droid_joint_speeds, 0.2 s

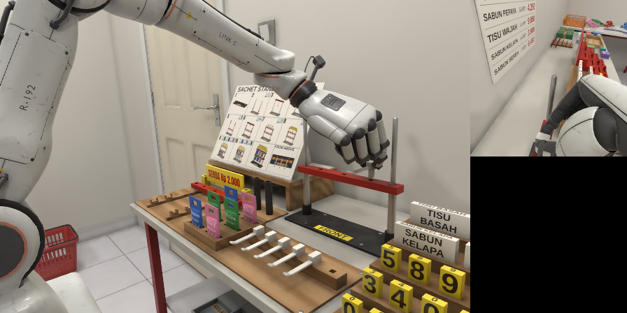R joints -4 19 95 -71 66 116, 740 -110 184, 48 -5 -87, -5 -100 3, 0, tips 22 51 176, 23 82 178, 9 64 89, -14 61 79, -31 59 72. Torso joints 382. Base. Camera 89 -515 376, 57 79 -22, 80 -60 -7

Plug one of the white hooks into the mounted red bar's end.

[-0.02, -0.01, 0.05, -0.07, -0.04, 0.03, 1.00, 0.000, 0.000, 0.000, 0.000, 0.000, 0.000, 0.000, 0.000, 0.000, 0.000, 0.000, 0.000, 0.000, 0.000, 0.000, 0.000, 0.000, 0.000, 0.00]
